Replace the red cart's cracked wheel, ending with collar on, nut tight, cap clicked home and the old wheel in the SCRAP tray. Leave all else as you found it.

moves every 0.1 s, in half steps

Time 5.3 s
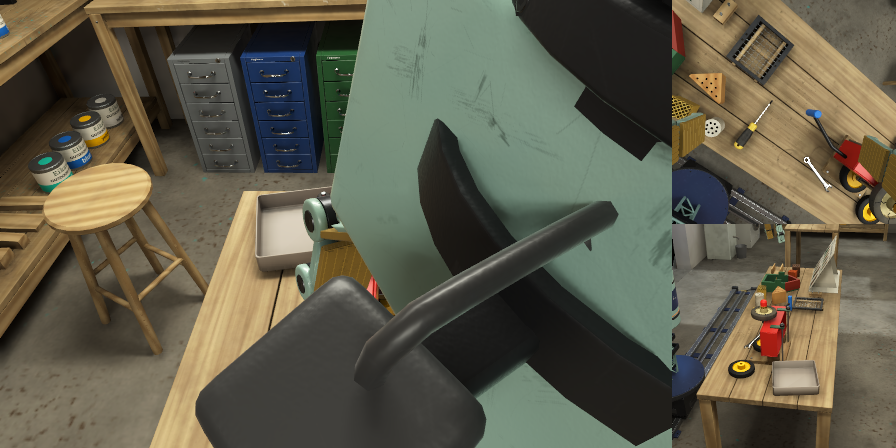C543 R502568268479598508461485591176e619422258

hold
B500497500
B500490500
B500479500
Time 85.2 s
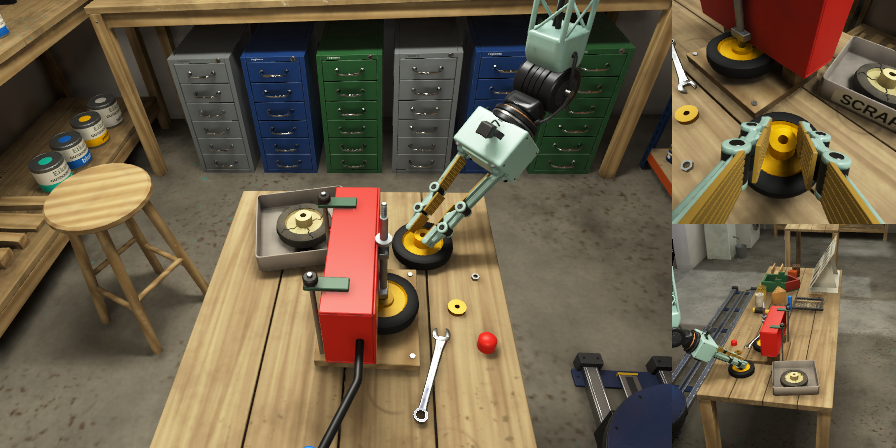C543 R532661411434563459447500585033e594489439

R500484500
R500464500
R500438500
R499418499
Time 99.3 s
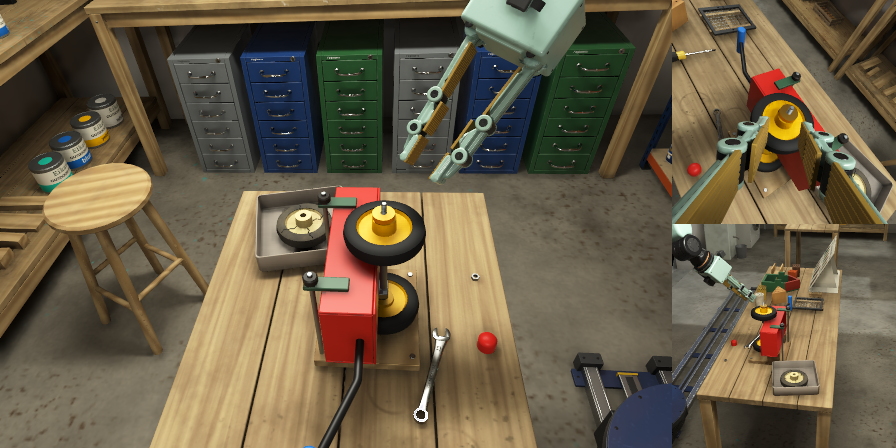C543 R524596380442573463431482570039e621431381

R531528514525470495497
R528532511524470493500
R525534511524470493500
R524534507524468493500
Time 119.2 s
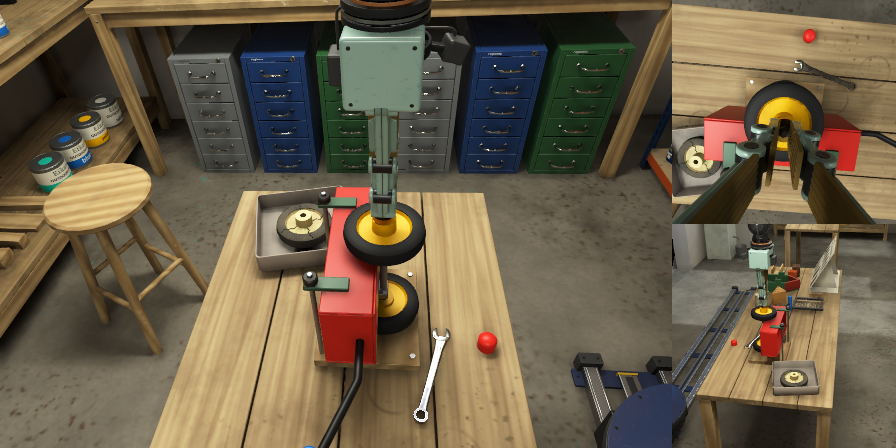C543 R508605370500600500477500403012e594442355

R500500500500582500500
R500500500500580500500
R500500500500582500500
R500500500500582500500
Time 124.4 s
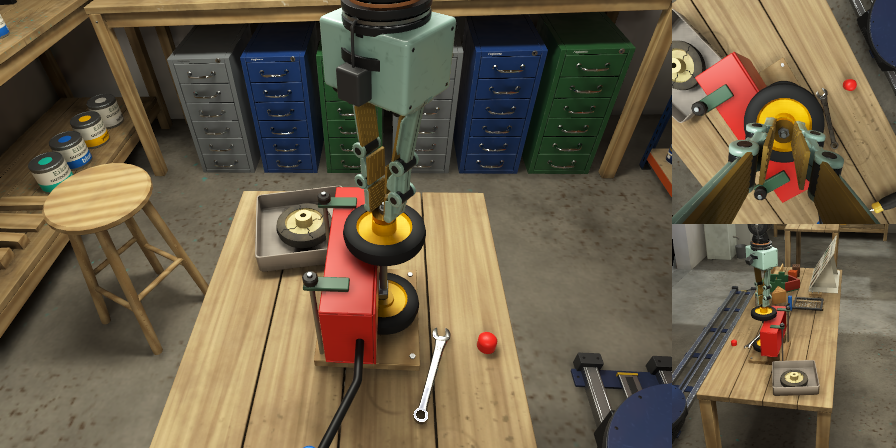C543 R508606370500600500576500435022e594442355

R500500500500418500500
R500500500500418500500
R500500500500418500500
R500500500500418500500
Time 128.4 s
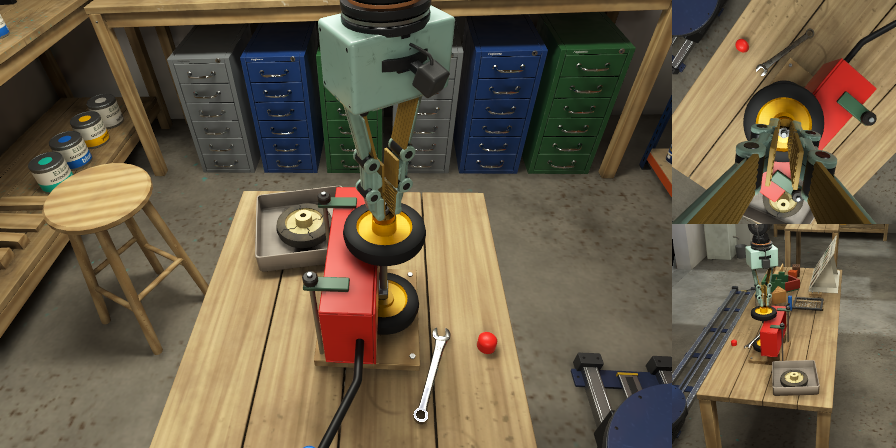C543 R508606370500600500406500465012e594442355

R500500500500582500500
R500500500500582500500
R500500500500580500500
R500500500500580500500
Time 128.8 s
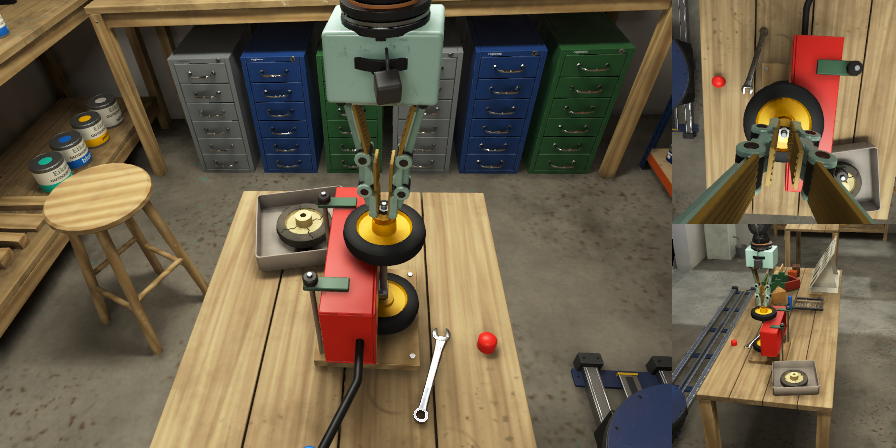C543 R508606370500600500403500526012e594442355

R500500500500582500500
R500500500500582500500
R500500500500582500500
R500500500500582500500
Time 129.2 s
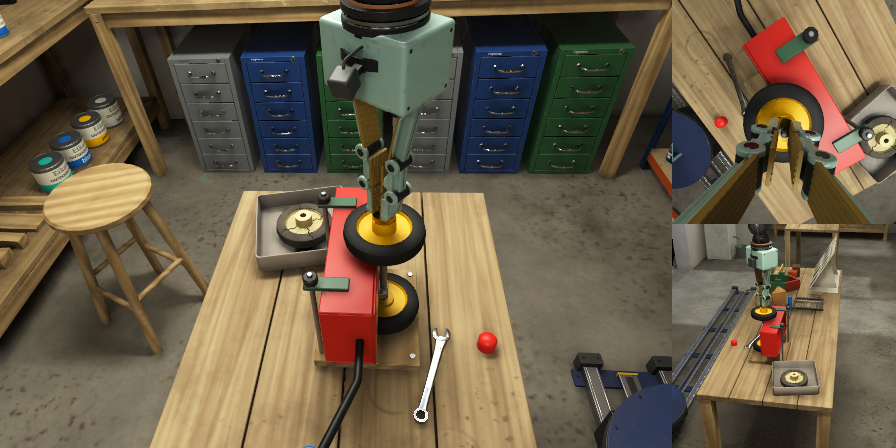C543 R508606370500600500437500577012e594442355

R500500500500582500500
R500500500500582500500
R500500500500566500500
R500500500500534500500
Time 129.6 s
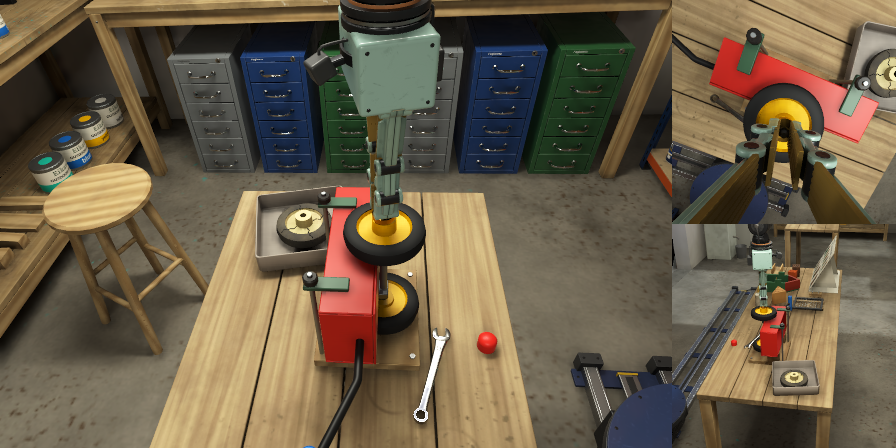C543 R508606370500600500490500599012e594442355

hold
hold
R500500500500498500510
hold
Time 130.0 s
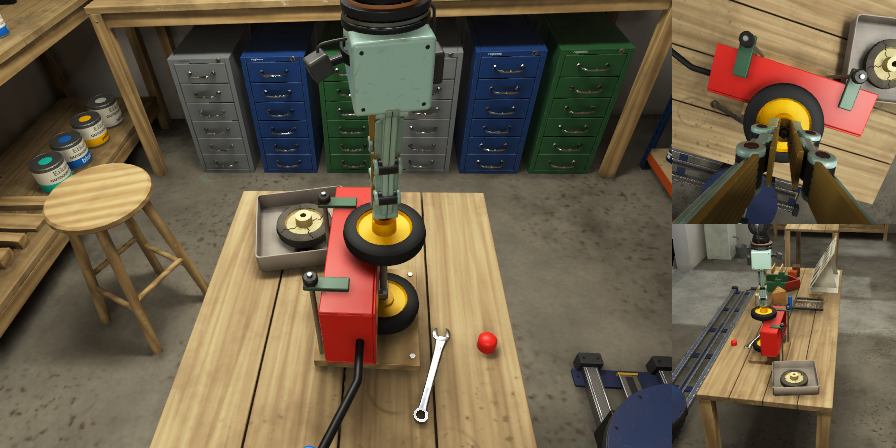C543 R508606370500600500493500600012e594442355

hold
hold
R500500500500496500500
R500500500500470500500
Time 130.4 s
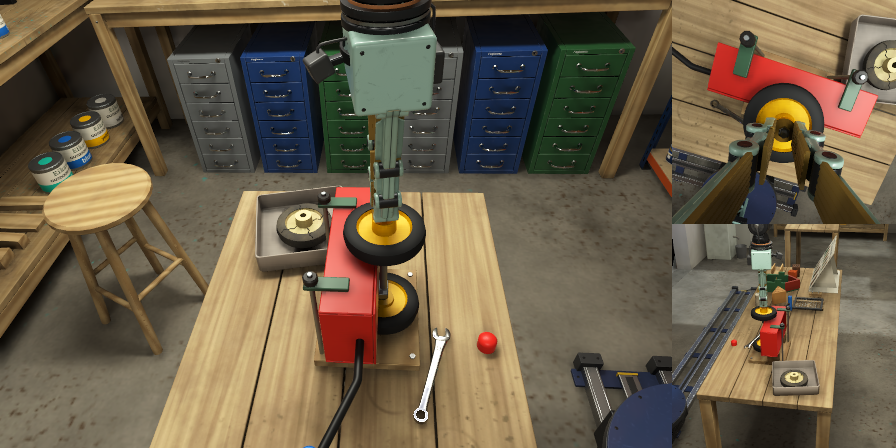C543 R508606370500600500492500600022e594442355

R500500500500438500500
R500500500500420500500
R500500500500418500500
R500500500500418500500
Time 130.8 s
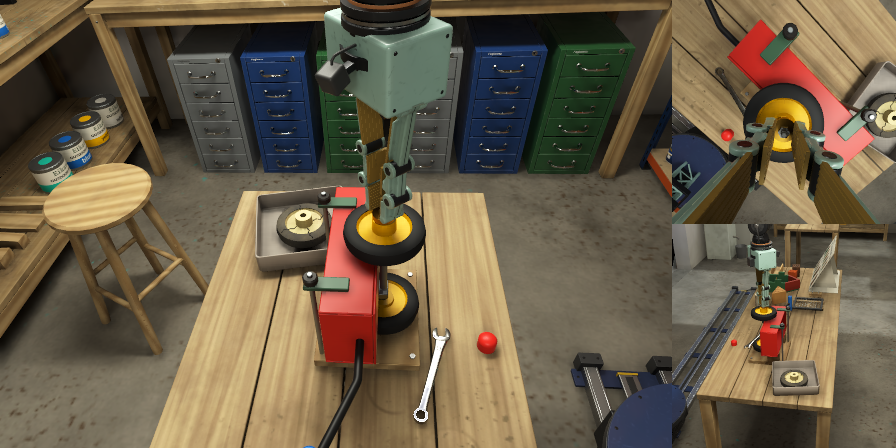C543 R508606370500600500442500582022e594442355

R500500500500418500500
R500500500500418500500
R500500500500418500500
R500500500500418500500
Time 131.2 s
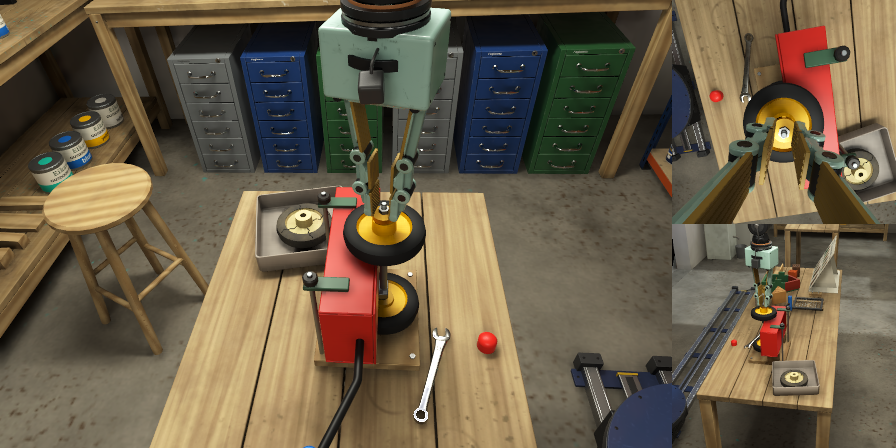C543 R508606370500600500405500532022e594442355

R500500500500418500500
R500500500500418500500
R500500500500418500500
R500500500500420500500
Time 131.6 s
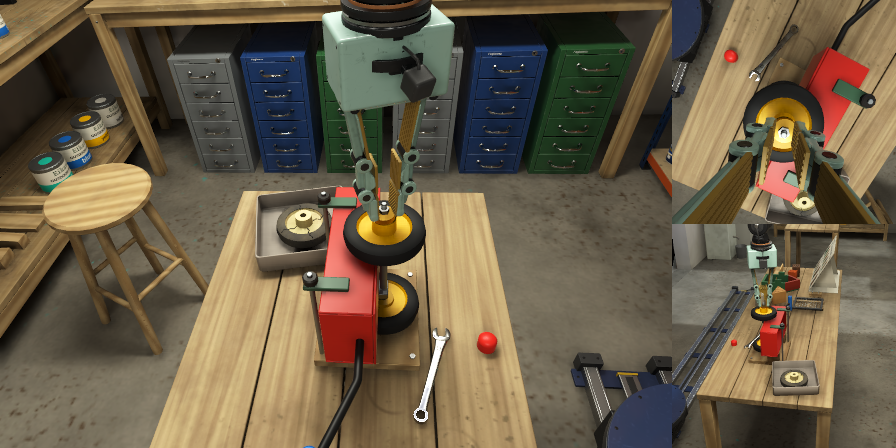C543 R508606370500600500404500470022e594442355

R500500500500420500500
R500500500500418500500
R500500500500418500500
R500500500500418500500
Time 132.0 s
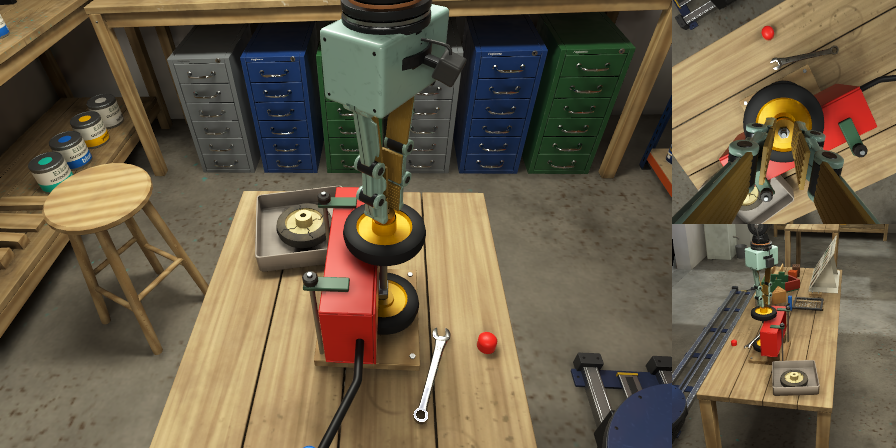C543 R508606370500600500439500420022e594442355

R500500500500418500500
R500500500500418500500
R500500500500418500500
R500500500500420500500
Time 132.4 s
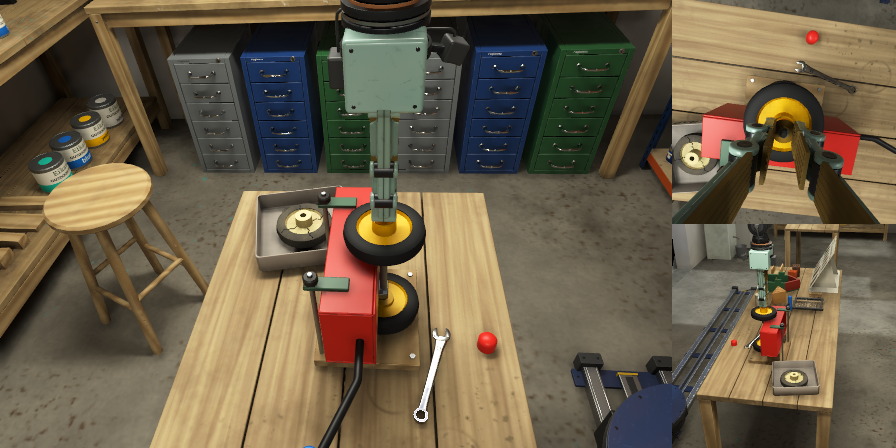C543 R508606370500600500498500400022e594442355

R500502500500418500500
R500502500500418500500
R500500500500420500500
R501498501501418501500
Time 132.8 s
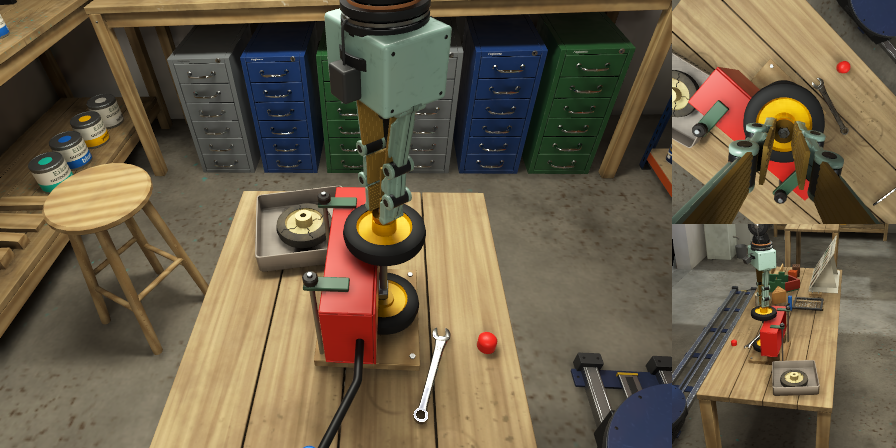C543 R508606370500600500556499417022e594442355

R500500500501418501500
R500500500500418500500
R500500500500418500500
R500500500500418500500
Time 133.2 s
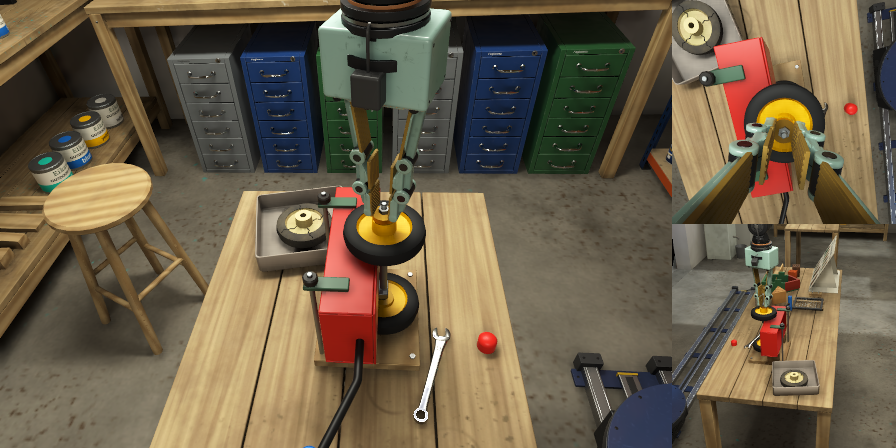C543 R508606370500600500591500459022e594442355

R500500500500420500500
R499500501500420500500
R500500500500418500500
R500500500500418500500
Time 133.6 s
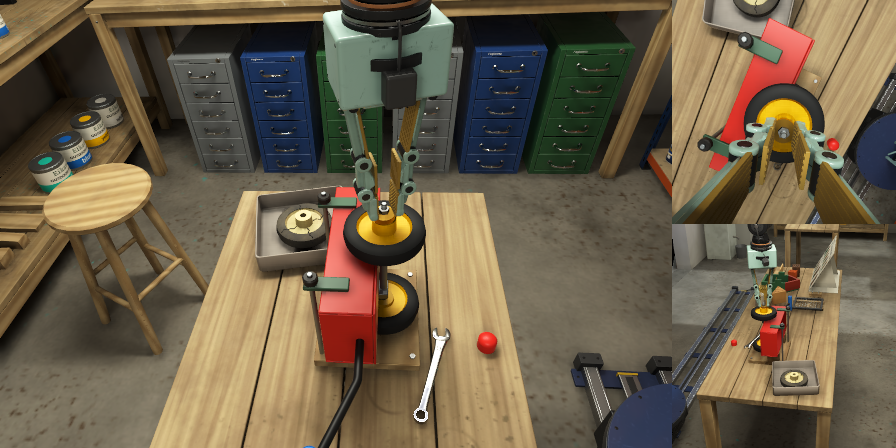C543 R508606371500600500598500519022e594442355

R500502500500430500500
R500500500500462500500
hold
hold
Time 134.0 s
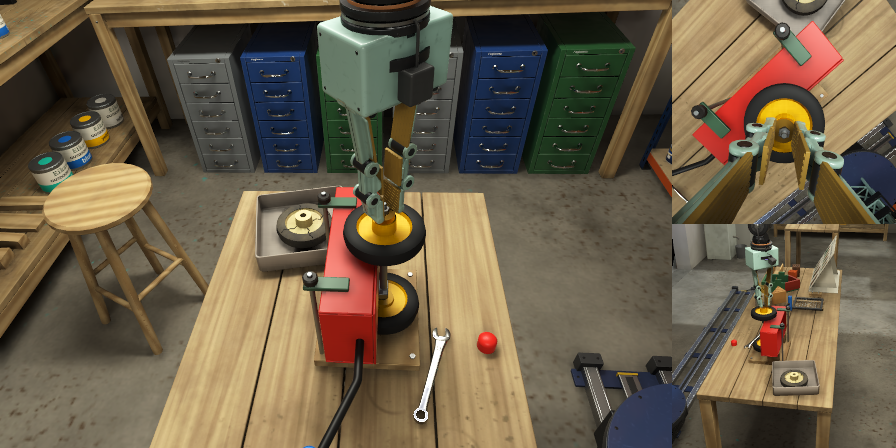C543 R508606370500600500583500556022e594442355

R500500500500502500478
hold
hold
hold
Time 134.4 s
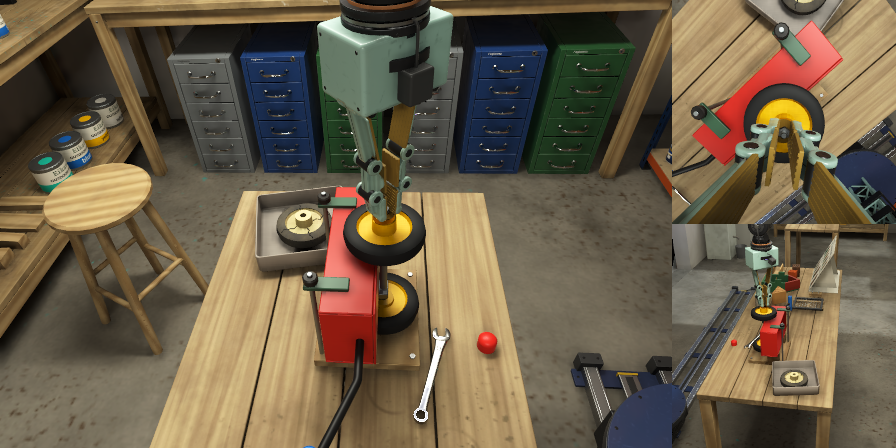C543 R508606370500600500583500556012e594442355

hold
hold
R500500500500512500500
R500500500500544500500
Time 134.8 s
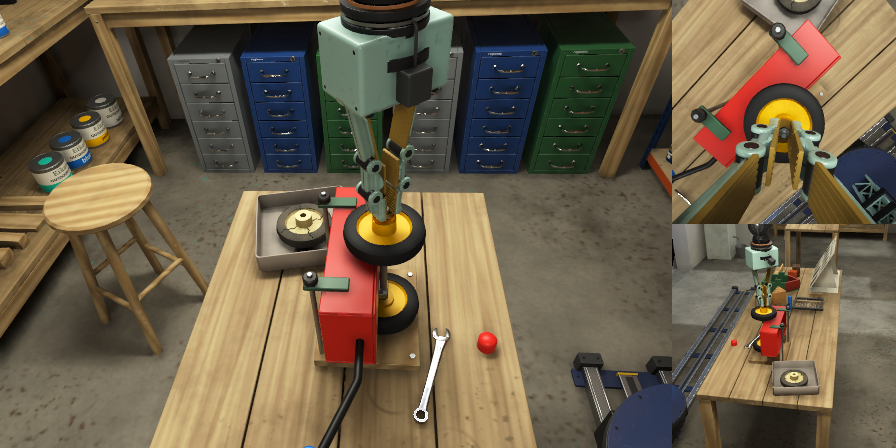C543 R508606370500600500587500549012e594442355

R500500500500572500500
R500500500500582500500
R500500500500582500500
R500500500500582500500
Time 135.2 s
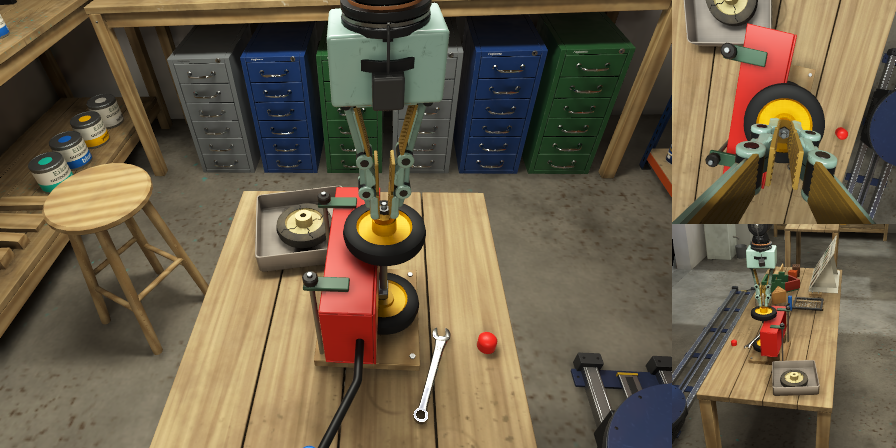C543 R508606370500600500599500490012e594442355

R500500500500582500500
R500500500500580500500
R500500500500582500500
R500500500500582500500
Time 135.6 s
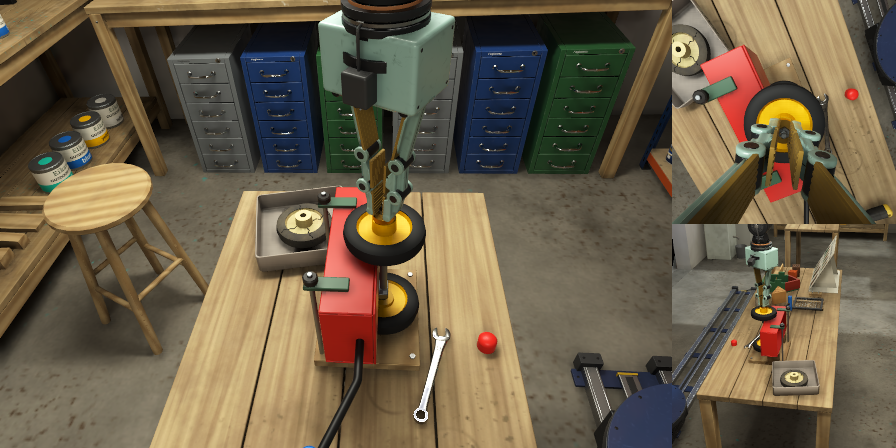C543 R508606370500600500575500434012e594442355

R500500500500582500500
R500500500500582500500
R500500500500580500500
R500500500500582500500
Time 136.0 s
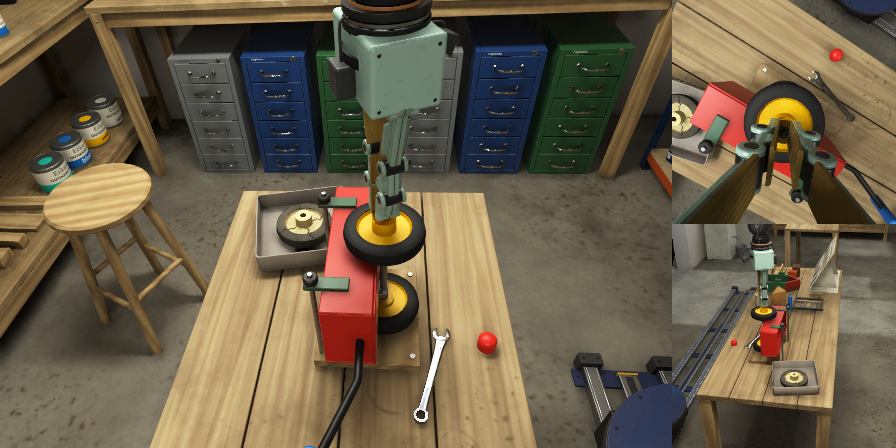C543 R508606370500600500530500405012e594442355

R500500500500582500500
R500500500500582500500
R500500500500582500500
R500500500500582500500
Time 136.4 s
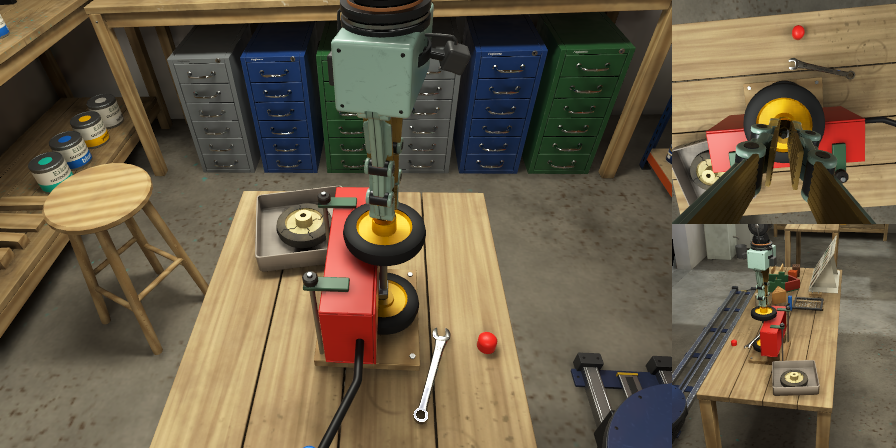C543 R508606370500600501461501408012e594442354

R500500500499582501500
R500500500499582501500
R500500500500580500500
R500500500500580500500
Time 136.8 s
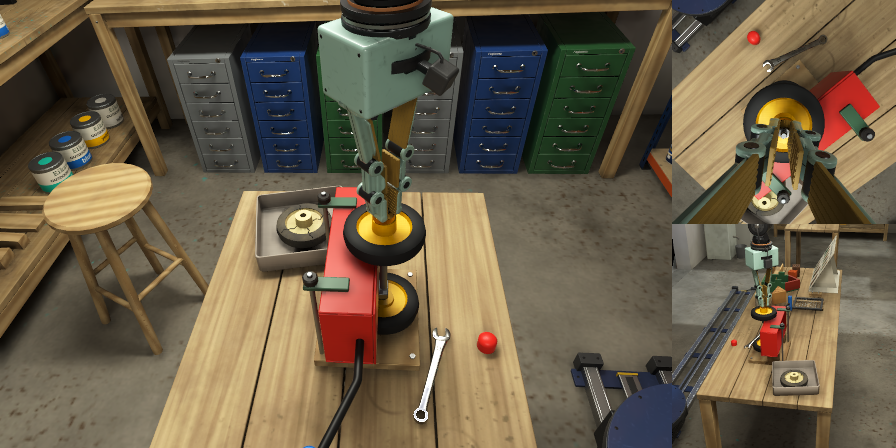C543 R508606370500600500419500441012e594442354

R500500500500582500500
R500500500500582500500
R500500500499582501500
R500500500499582501500
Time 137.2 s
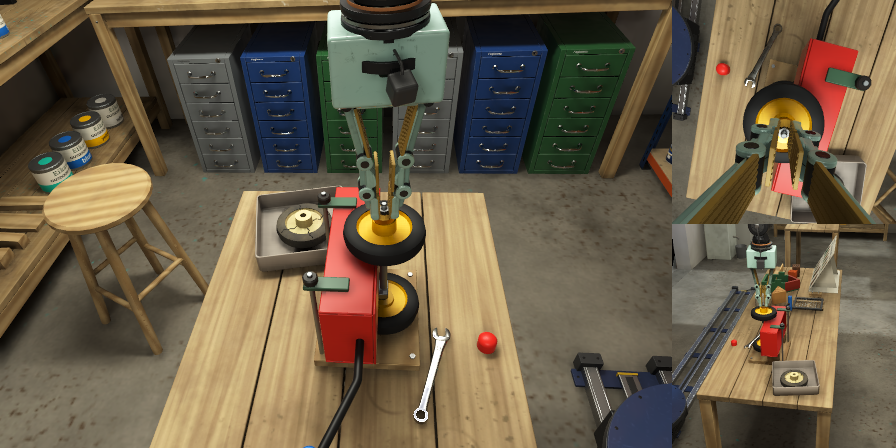C543 R508606370500600500400500500012e594442355

R500500500500582500500
R500500500500582500500
R500500500500582500500
R500500500500582500500
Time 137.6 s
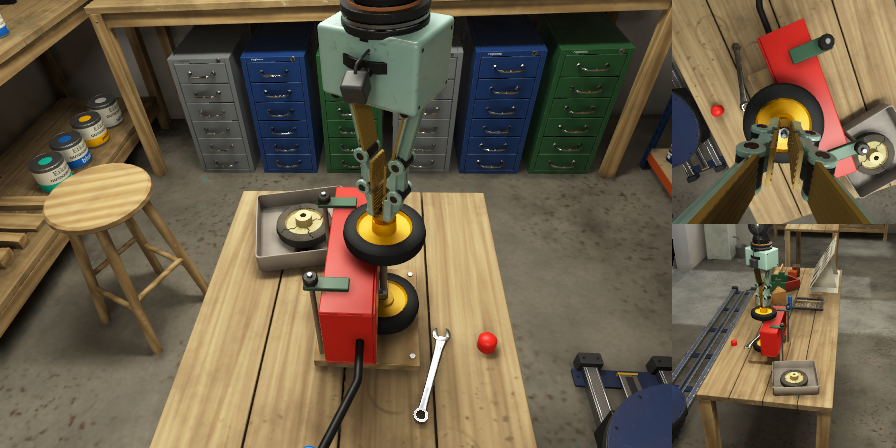C543 R508606370500600500423500564012e594442355

R500500500500582500500
R500500500500582500500
R500500500500582500500
R500500500500580500500
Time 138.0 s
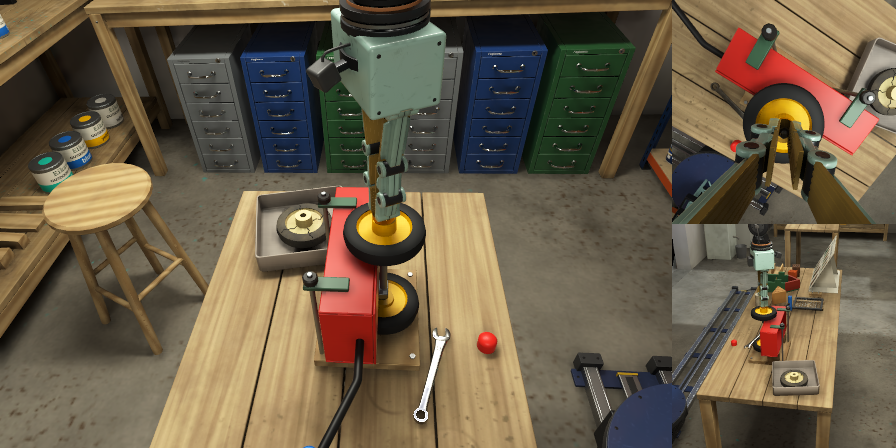C543 R508606370500600500476500597012e594442355

R500500500500556500500
R500500500500524500500
hold
hold
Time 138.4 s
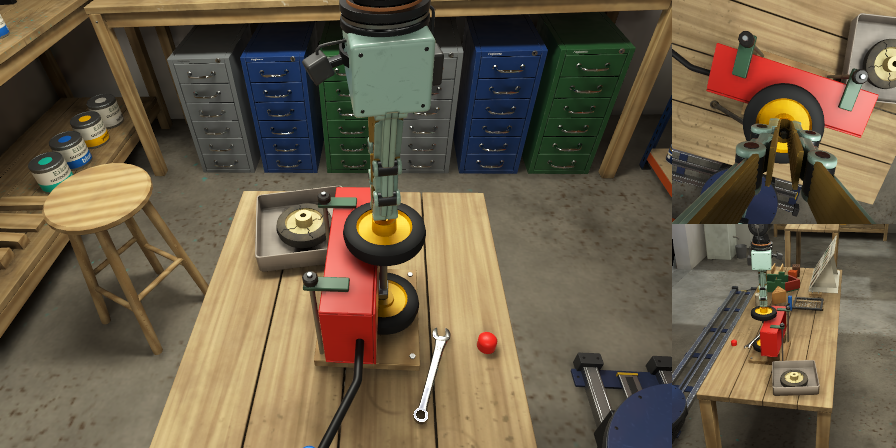C543 R508606370500600500494500600012e594442355

R500500500500500500510
hold
hold
hold
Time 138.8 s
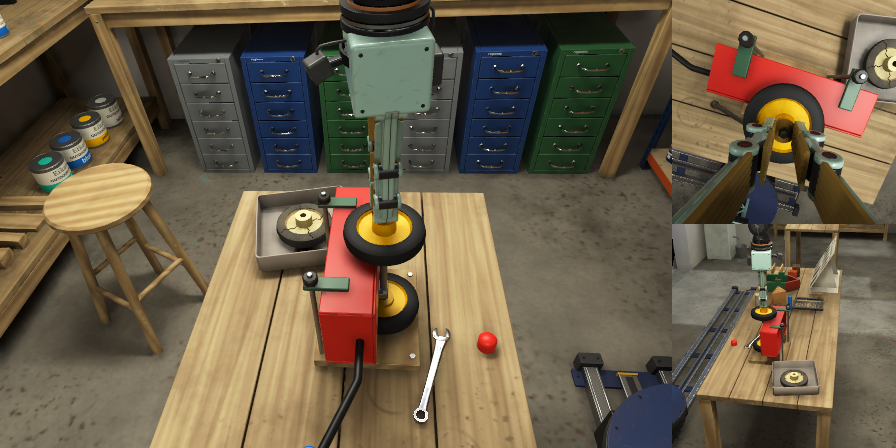C543 R508606370500600500494500600022e594442355

R500500500500488500500
R500500500500458500500
R500500500500430500500
R500500500500420500500
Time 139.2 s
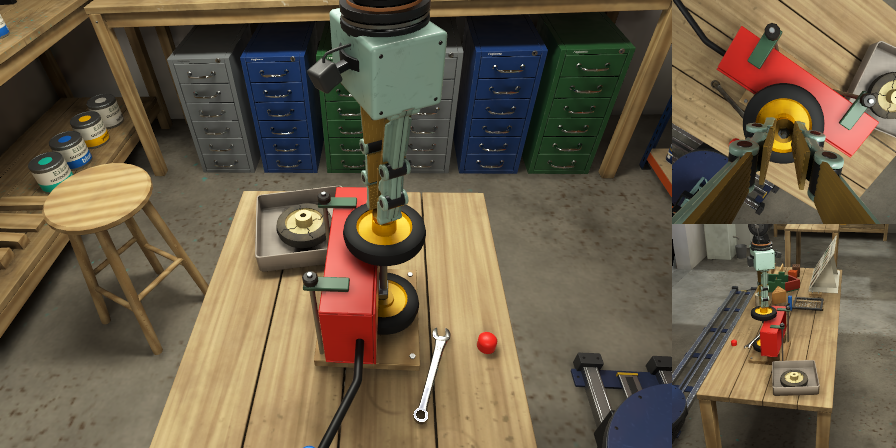C543 R508606370500600500458500591022e594442355

R500500500500418500500
R500500500500418500500
R500500500500418500500
R500500500500418500500
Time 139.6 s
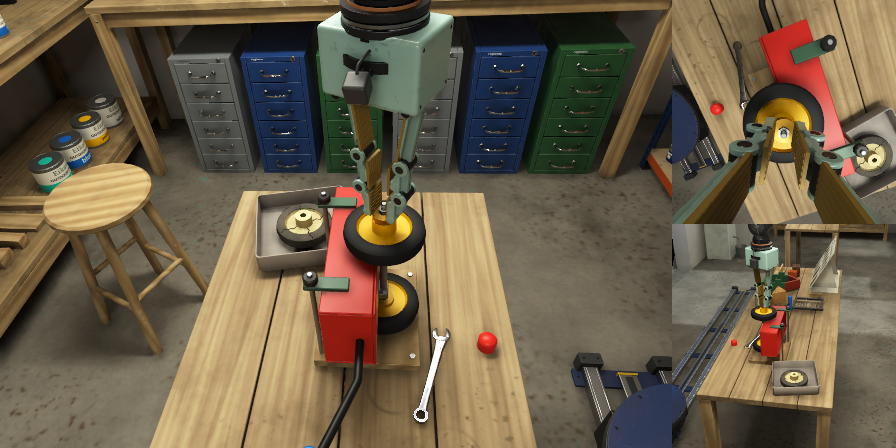C543 R508606370500600500417500556022e594442355

R500500500500418500500
R500500500500418500500
R500500500500418500500
R500500500500418500500
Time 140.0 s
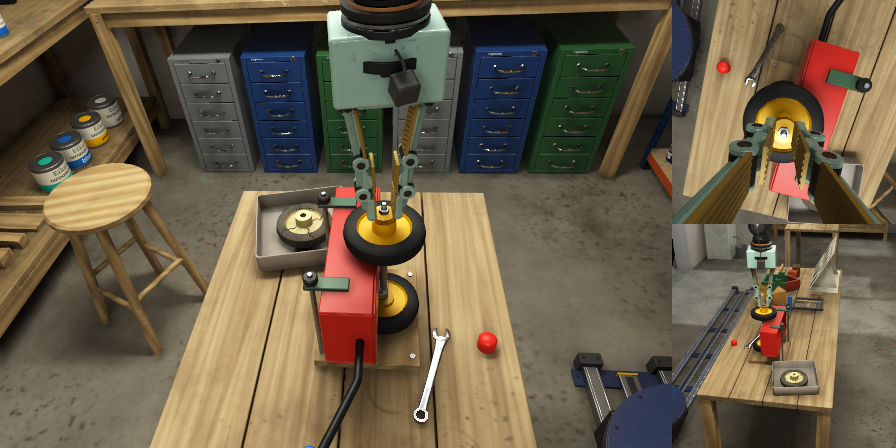C543 R508606370500600500400500497022e594442355

R500500500500418500500
R501500501500418500500
R501500501500418500500
R500500500500420500500
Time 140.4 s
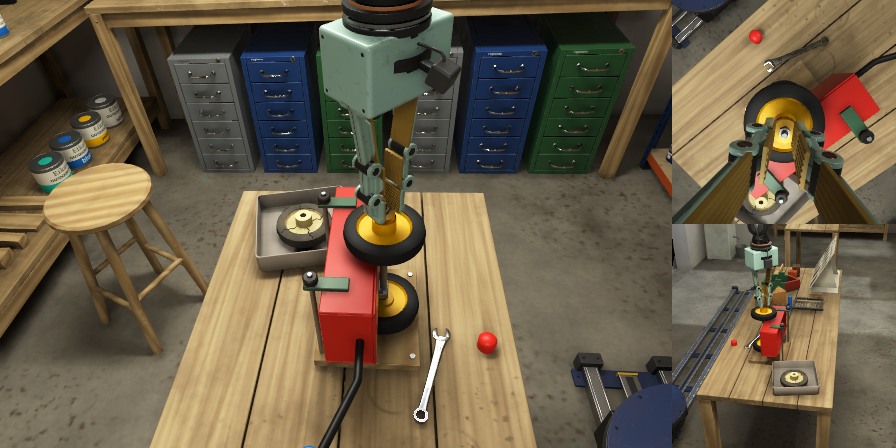C543 R508606371500600500426500433022e594442355

R499500499500420500500
R500500500500418500500
R500500500500418500500
R500500500500418500500
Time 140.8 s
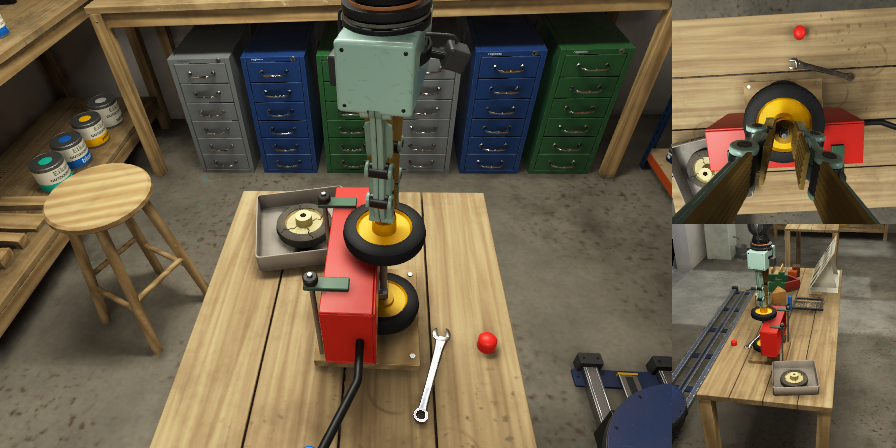C543 R508606370500600500479500402022e594442355

R500500500501418499500
R500500500501418499500
R500500500500418500500
R500500500500418500500
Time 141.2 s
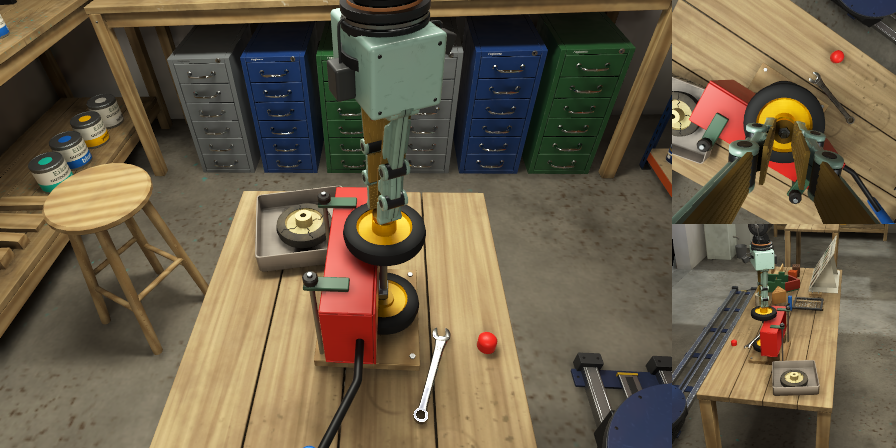C543 R508606370500600500540500408022e594442355

R500500500500418500500
R500500500500420500500
R501500501500420500500
R500500500500418500500
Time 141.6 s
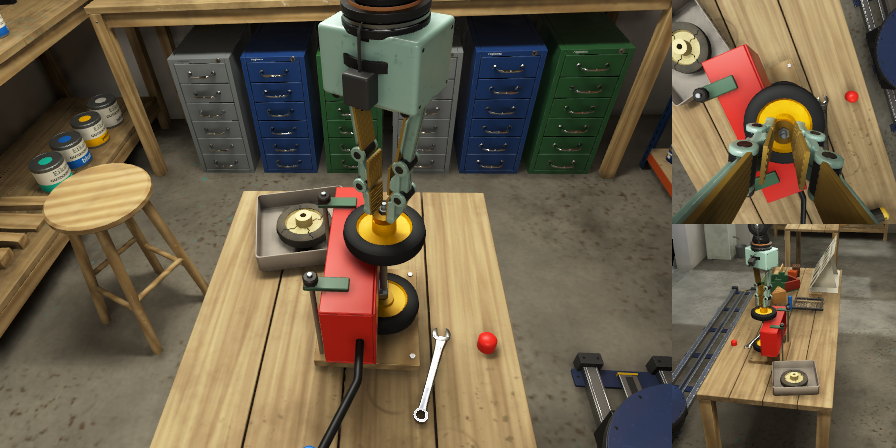C543 R508606370500600500586500448022e594442355

R500500500500418500500
R500500500500418500500
R500500500500418500500
R500500500500418500500
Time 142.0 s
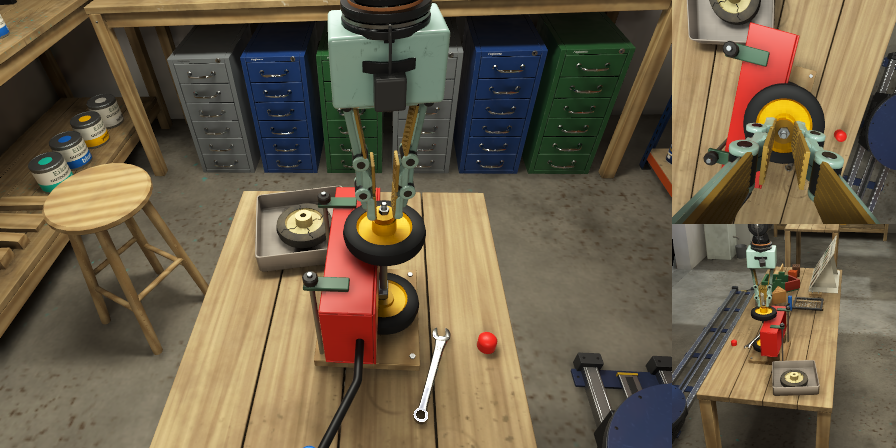C543 R508606370500600500600500509022e594442355

R500500500500418500500
R500500500500418500500
R500500500500440500500
R500500500500474500500
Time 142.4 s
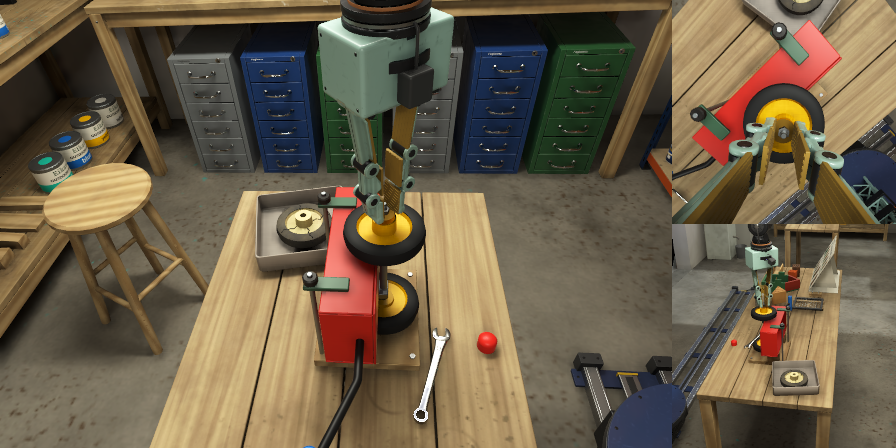C543 R508606370500600500583500556022e594442355

hold
R500500500500502500478
hold
R500500500500500500500
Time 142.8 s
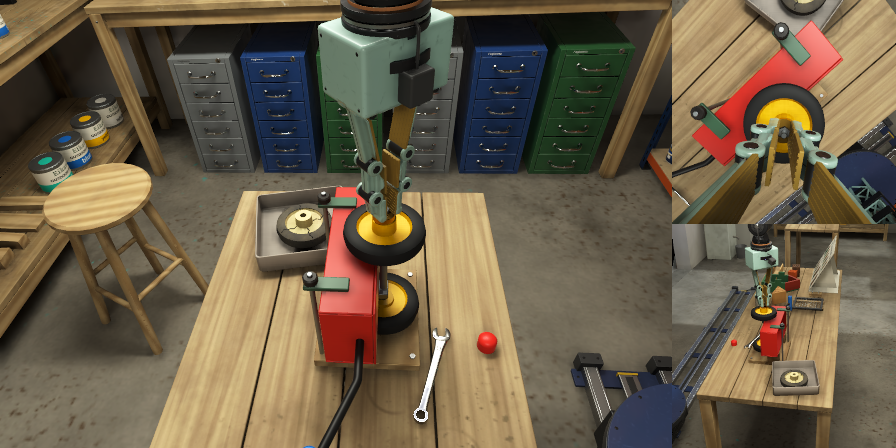C543 R508606370500600500583500556012e594442355

hold
hold
R500500500500522500500
R500500500500554500500
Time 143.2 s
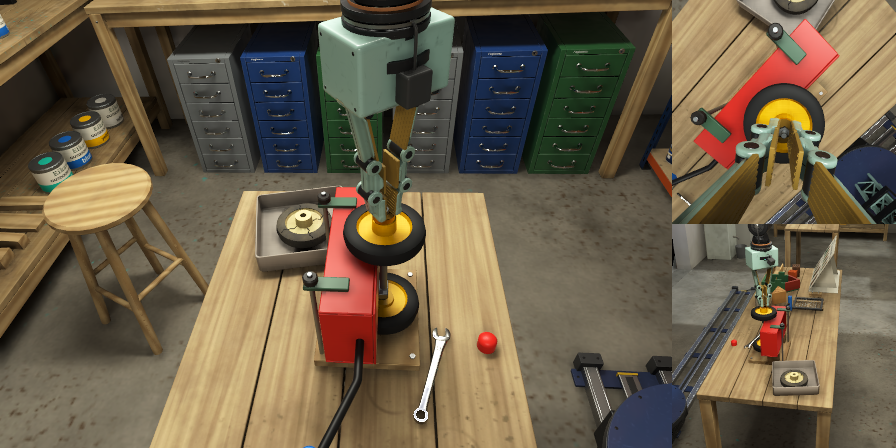C543 R508606370500600500586500551012e594442355

R500500500500574500500
R500500500500580500500
R500500500500580500500
R500500500500580500500
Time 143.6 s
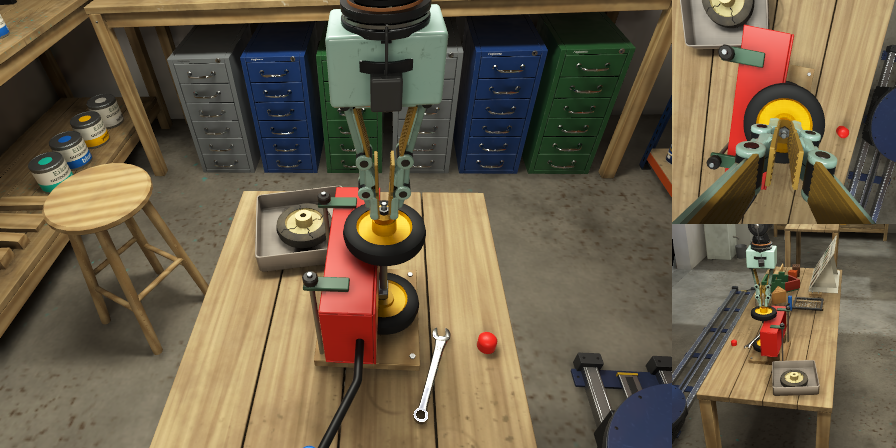C543 R508606370500600500599500487012e594442355

R500500500500580500500
R500500500500580500500
R500500500500580500500
R500500500500580500500
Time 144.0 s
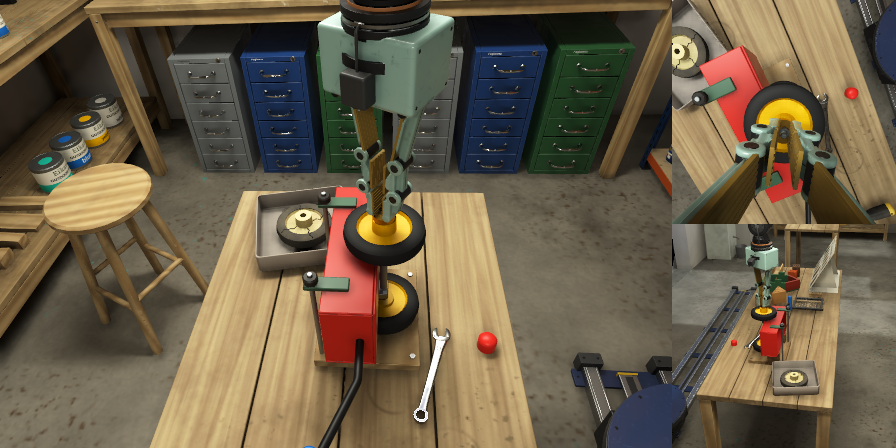C543 R508606370500600500574500432012e594442355

R500500500500580500500
R500500500500580500500
R500500500500580500500
R500500500500580500500
